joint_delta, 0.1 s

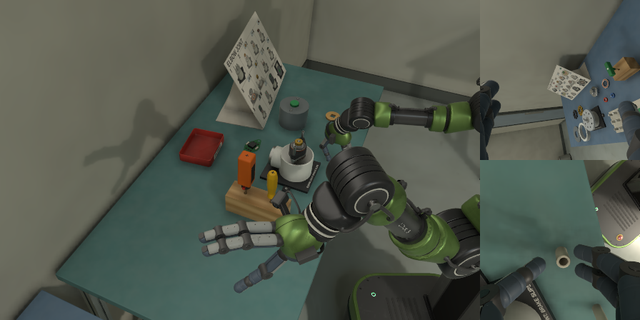R joints 12 -18 103 -18 -55 -147, 375 -309 856, -7 5 -100, -77 63 9, 31, tips 0 -24 146, 12 24 147, -12 24 146. L joints 15 30 110 0 -108 0, 717 391 1312, 92 25 -32, -31 -8 -95, 126, tips 0 75 145, 12 -74 147, -12 -74 147. Torso joints 777. Base. Camera 698 749 1888, 0 -72 -70, -100 -1 0

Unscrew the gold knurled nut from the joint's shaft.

R493493560496448506499t500500500i500500500m500500500 B500500500
